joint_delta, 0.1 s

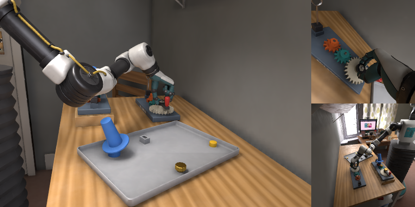R joints 13 41 91 13 -75 45, 476 -539 69, -2 -3 -100, 73 -69 1, 27, tips 15 25 124, 24 67 126, 6 67 125, -10 43 56, -22 42 51. Torso joints 334. Base. Camera -465 -768 354, 92 25 -29, 27 -96 4

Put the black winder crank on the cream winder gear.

R500502502502498501506t500496500i500504500m500504500r500500500l500500500 B500500500
